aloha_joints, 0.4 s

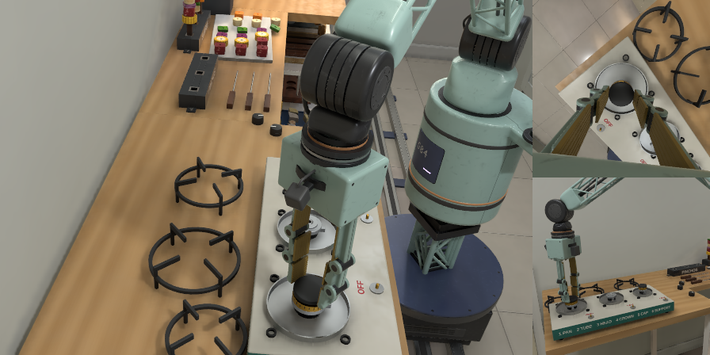R joints -38 45 76 0 60 15, 757 562 125, 0 0 -100, 39 -92 0, 54. Torso joints 28. Base. Camera 1056 1087 743, -30 -75 -59, -94 32 7
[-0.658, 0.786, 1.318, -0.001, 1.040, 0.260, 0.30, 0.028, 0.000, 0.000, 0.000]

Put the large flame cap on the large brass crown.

[-0.658, 0.789, 1.321, -0.001, 1.034, 0.261, 0.26, 0.028, 0.000, 0.000, 0.000]
